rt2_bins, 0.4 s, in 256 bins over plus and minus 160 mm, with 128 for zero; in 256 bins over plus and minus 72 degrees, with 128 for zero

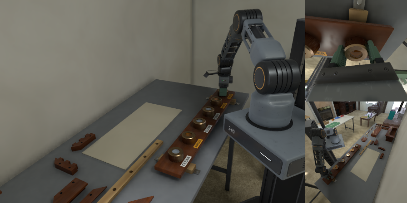R -103 -497 864, 0 0 -100, -57 -82 0, 57. Base. Camera 705 584 1474, -29 -85 -45, -93 36 -6

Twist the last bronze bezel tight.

0 128 128 128 128 128 128 64 128 128 128
